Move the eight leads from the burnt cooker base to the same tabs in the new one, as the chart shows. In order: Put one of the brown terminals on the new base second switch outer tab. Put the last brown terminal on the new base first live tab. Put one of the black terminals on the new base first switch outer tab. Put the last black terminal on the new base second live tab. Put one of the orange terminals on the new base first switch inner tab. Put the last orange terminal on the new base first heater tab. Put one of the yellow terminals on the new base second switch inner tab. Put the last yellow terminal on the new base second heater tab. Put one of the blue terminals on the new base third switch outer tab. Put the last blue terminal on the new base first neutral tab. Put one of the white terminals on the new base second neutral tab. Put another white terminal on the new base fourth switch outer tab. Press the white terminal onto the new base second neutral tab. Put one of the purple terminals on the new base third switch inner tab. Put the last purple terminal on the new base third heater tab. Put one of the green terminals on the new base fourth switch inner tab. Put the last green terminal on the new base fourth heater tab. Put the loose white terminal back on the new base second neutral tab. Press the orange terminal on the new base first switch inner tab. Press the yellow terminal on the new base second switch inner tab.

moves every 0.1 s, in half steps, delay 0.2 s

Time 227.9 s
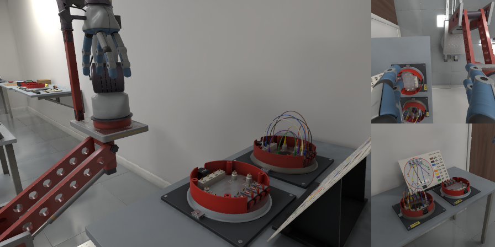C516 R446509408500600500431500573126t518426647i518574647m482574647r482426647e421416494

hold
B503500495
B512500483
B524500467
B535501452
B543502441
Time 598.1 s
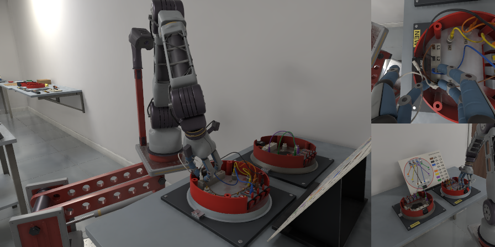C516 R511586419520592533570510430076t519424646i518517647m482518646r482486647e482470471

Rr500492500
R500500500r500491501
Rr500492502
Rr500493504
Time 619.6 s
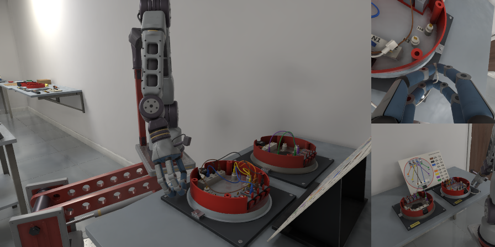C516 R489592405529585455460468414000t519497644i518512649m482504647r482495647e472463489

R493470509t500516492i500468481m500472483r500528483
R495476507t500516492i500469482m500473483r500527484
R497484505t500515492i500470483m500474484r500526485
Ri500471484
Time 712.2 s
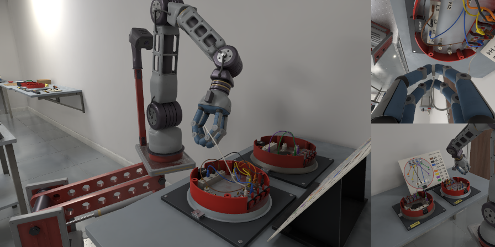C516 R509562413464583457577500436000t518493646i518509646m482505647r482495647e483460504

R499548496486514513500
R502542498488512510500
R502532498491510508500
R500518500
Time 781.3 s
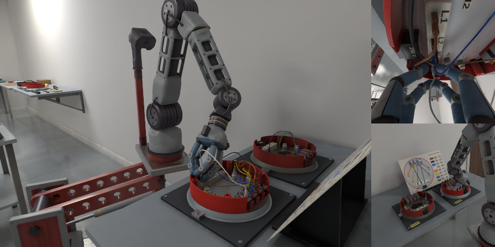C516 R506585415460576449572491431013t519485646i518514647m482505647r482494647e493464493

R500496500
hold
hold
hold
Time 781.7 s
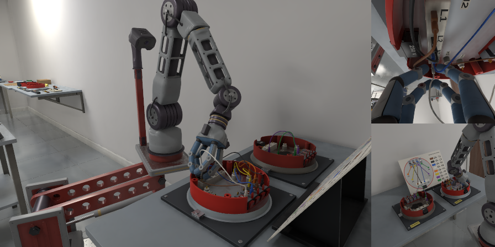C516 R506585415461576449572491431013t519485646i518514647m482505647r482494647e492463493

Rt500503501i500497500
hold
Rt500503501i500497500
Rt500505500i500496500
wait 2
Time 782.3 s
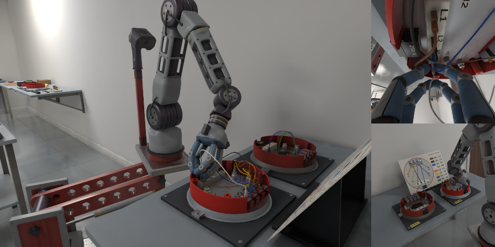C516 R506585415461576449572491431007t519488647i518511647m482505647r482494647e492463493

Rt500503499i500496498
Rt500504499i500494498
Rt500505498
Rt500506498i500494497
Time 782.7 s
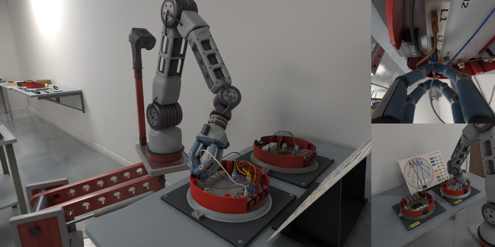C516 R506585415461576449572491431003t519491647i518510647m482505647r482494647e492463493

hold
Rt499506497
Rt500501500i500498500m500496500r500503500
Ri500499499m500497499r500504499
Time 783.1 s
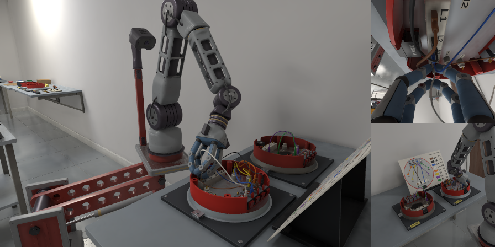C516 R506585415460576449572491431002t518492647i518510647m482505647r482494647e492463493

Rt500517492i500475487m500475485r500525486
Rt500533478i500455466m500455462r500545463
Rt500541465i500447447m500447442r500553443
Rt500540466i500448448m500448443r500552444
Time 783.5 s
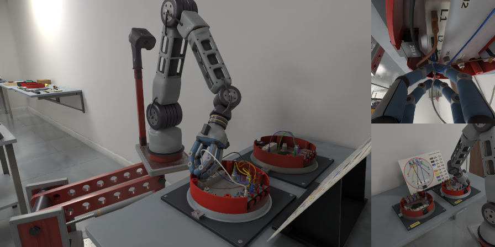C516 R506585415460576449572491431000t518493647i518509647m482504647r482494647e492463493

Ri500448449m500448444r500552445
Rt501538468m500454458r500546459
Rt501538469m500488493r500511495
Rm500504500r500497500
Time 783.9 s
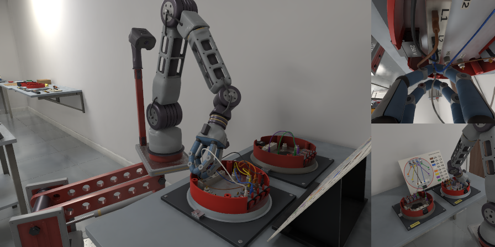C516 R506585415460576449572491431000t517495645i518509646m482504647r482495646e492463493

hold
hold
hold
hold
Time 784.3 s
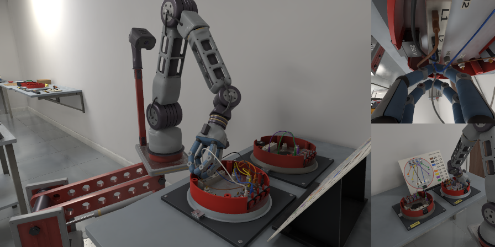C516 R506584415460576449572491431000t518495645i518509646m482507647r482492646e492463493

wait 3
R500502500
R500506500
R498508500
R498512500
R498512498
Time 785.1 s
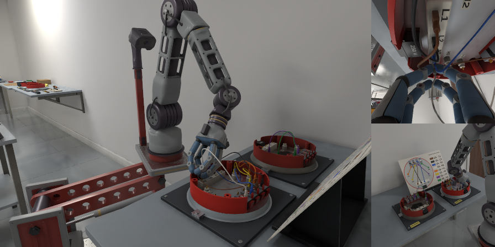C516 R506585415460576449572491431000t518495645i518509646m482508647r482492646e493463493

R500512498
R500510500
hold
hold
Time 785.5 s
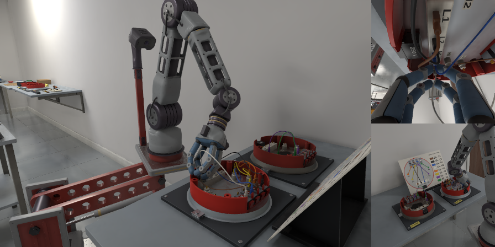C516 R506586415461576449572491431000t517495645i518509646m482508647r482492646e493464492

R498512498
R498518498
R498520500
R498518500
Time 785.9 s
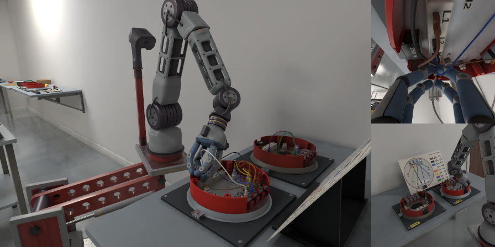C516 R506586415461576449572491431000t517496645i518510646m482508647r482492646e493464492

R498518500
hold
hold
R498508500
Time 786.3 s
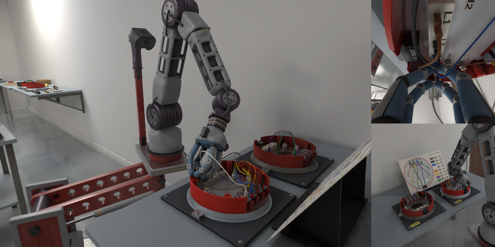C516 R506587415461576448572490431000t517495645i518510646m482508647r482492646e493464492

R500500500
R500500498
R500500500
hold
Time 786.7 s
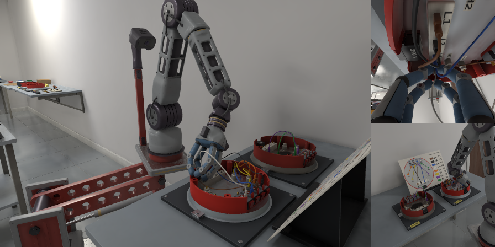C516 R505587415461576449572491431000t518495645i518510646m482508647r482492646e493464492

hold
Rt500523485i500458469m500510500r500490500
Rt500488501i500494495m500513500r500486500
Rt500481501i500510498m500514500r500486500
Rt500479500m500515500
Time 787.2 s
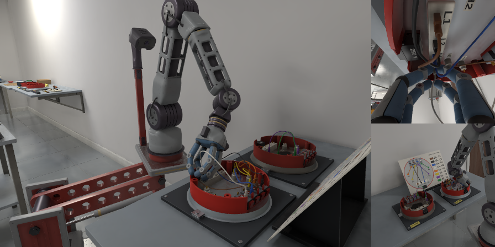C516 R506586415461576449572491431000t518493645i518509646m482514647r482486646e493464492

Rt500488500i500513499m500511500r500495500
Rt500494503i500507502
Rt500499504i500501502
R494504503498498500500i500497502r500501500
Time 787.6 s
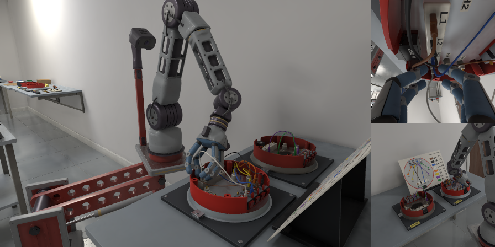C516 R506586415460576449572491431021t518483643i518521644m482528647r482477646e493464492

Ri500496501r500501500
hold
Rt500497502
hold
